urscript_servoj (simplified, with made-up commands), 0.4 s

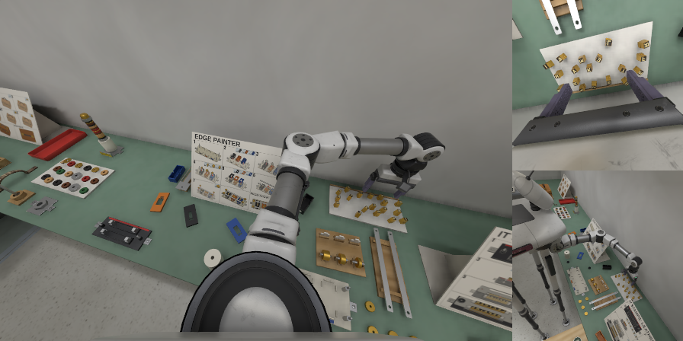R joints 13 90 91 77 90 88 -75, 617 -477 141, 0 -1 -100, 27 96 -1, 100. Torso joints 676. Base. Head 0 49. Camera 248 0 685, 66 0 -75, 0 -100 0
servoj([0.2253, 1.5627, 1.5926, 1.3516, 1.5788, 1.5393, -1.3048])
rq_move(22)
set_torso([0.676])
set_base([0.000, 0.000, 0.0000])
set_head([0.0003, 0.8516])

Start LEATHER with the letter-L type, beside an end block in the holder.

servoj([0.1782, 1.5445, 1.6153, 1.4268, 1.5868, 1.5229, -0.8987])
rq_move(115)
set_base([0.000, 0.000, 0.0001])
set_head([-0.0012, 0.8513])
